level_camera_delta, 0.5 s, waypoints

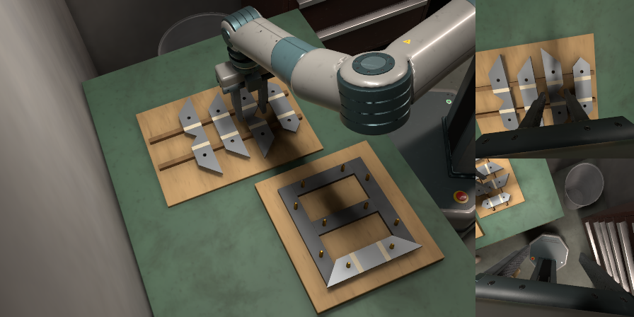R 214 704 1075, 0 100 0, 12 0 99, 128. L -39 949 733, 0 100 0, 93 0 36, 48. Base. Camera 998, -6 84 53, 100 7 0

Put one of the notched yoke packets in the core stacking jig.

R499500501 L500514499500500500500 B500500500
